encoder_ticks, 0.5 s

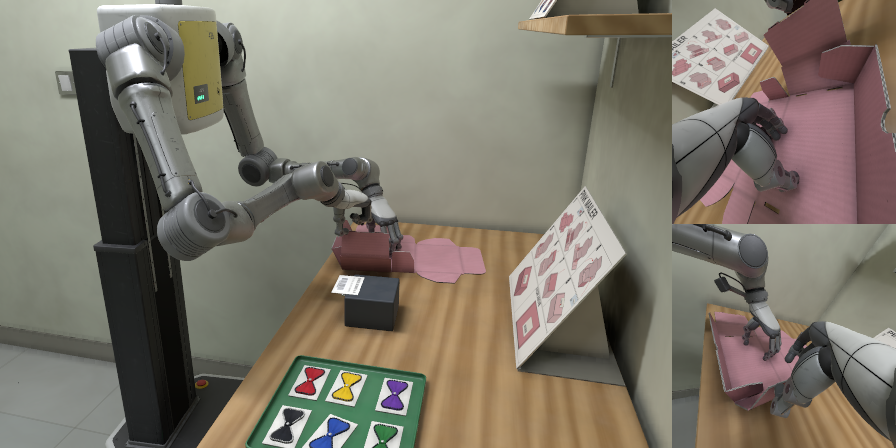R joints 25 32 -66 114 13 -45 40, 480 38 935, 4 28 -96, 67 70 23, 23, tips 15 25 122, 17 80 123, 7 47 80, -11 43 71. L joints 5 13 -13 98 36 -69 -37, 534 203 818, 1 0 -100, -64 77 0, 62, tips 12 -13 133, 24 -93 135, 6 -90 135, -11 -94 131. Torso joints 901. Base. Camera 667 -1251 1430, -17 92 -35, 98 18 -1
2335,2413,1292,3349,2199,1537,2506,23,15,25,122,17,80,123,7,47,80,-11,43,71,2105,2201,1905,3165,2452,1264,1632,62,12,-13,133,24,-93,135,6,-90,135,-11,-94,131,901,0,0,2048

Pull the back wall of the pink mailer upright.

2441,2447,1245,3364,2321,1544,2442,26,15,22,122,17,80,123,7,47,80,-10,43,71,2053,2194,1913,3278,2388,1255,1737,67,12,-9,134,25,-93,136,6,-93,136,-11,-94,131,901,0,0,2048
